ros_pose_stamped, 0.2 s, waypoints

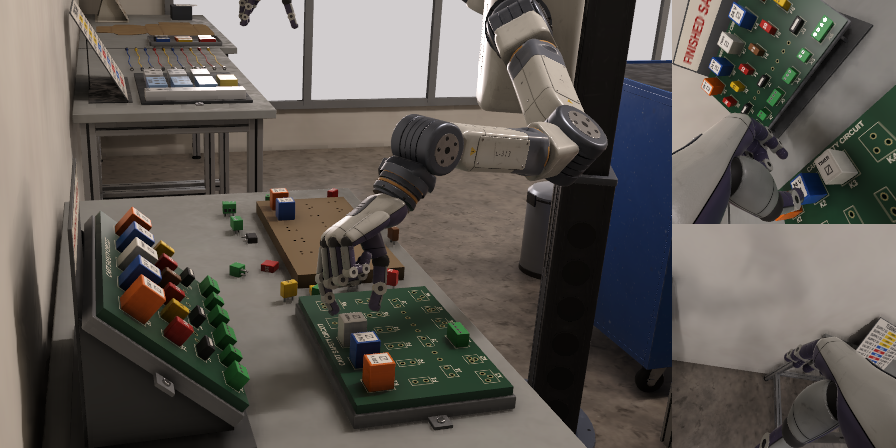R 614 -64 327, 0 0 -100, 100 0 0, 96, tips 15 -12 123, 21 106 124, 4 106 125, -13 107 122, -28 104 102. L 270 868 99, -14 31 -94, -90 -43 0, 23, tips 15 -20 125, 15 -73 126, 7 -43 74, -10 -40 66, -22 -39 60. Base. Camera 149 1815 554, 14 -93 -35, -99 -17 4
right_pose: {position: {x: 0.6135, y: -0.0640, z: 0.3272}, orientation: {x: -0.707, y: -0.707, z: 0.000, w: 0.000}}
right_gripper: {position: 0.0960}
right_thumb: {thumb_x: 0.0149, thumb_y: -0.0120, thumb_z: 0.1231}
right_index: {index_x: 0.0211, index_y: 0.1056, index_z: 0.1242}
right_middle: {middle_x: 0.0039, middle_y: 0.1063, middle_z: 0.1253}
right_ring: {ring_x: -0.0125, ring_y: 0.1067, ring_z: 0.1216}
right_little: {little_x: -0.0281, little_y: 0.1044, little_z: 0.1022}
left_pose: {position: {x: 0.2699, y: 0.8680, z: 0.0992}, orientation: {x: -0.834, y: 0.525, z: 0.143, w: 0.093}}
left_gripper: {position: 0.0231}
left_thumb: {thumb_x: 0.0146, thumb_y: -0.0202, thumb_z: 0.1247}
left_index: {index_x: 0.0148, index_y: -0.0735, index_z: 0.1259}
left_middle: {middle_x: 0.0065, middle_y: -0.0431, middle_z: 0.0736}
left_ring: {ring_x: -0.0101, ring_y: -0.0403, ring_z: 0.0658}
left_little: {little_x: -0.0215, little_y: -0.0392, little_z: 0.0596}
base: {forward: 0.0000, left: 0.0000, turn_left: 0.000}

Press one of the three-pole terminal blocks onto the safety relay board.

right_pose: {position: {x: 0.6142, y: -0.0631, z: 0.3272}, orientation: {x: -0.707, y: -0.707, z: 0.000, w: 0.000}}
left_pose: {position: {x: 0.3056, y: 0.8115, z: 0.0979}, orientation: {x: -0.829, y: 0.530, z: 0.150, w: 0.093}}
left_gripper: {position: 0.0240}
left_thumb: {thumb_x: 0.0146, thumb_y: -0.0197, thumb_z: 0.1247}
left_index: {index_x: 0.0147, index_y: -0.0736, index_z: 0.1259}
left_middle: {middle_x: 0.0065, middle_y: -0.0437, middle_z: 0.0736}
left_ring: {ring_x: -0.0102, ring_y: -0.0405, ring_z: 0.0646}
left_little: {little_x: -0.0209, little_y: -0.0392, little_z: 0.0589}
base: {forward: 0.0001, left: -0.0001, turn_left: 0.000}
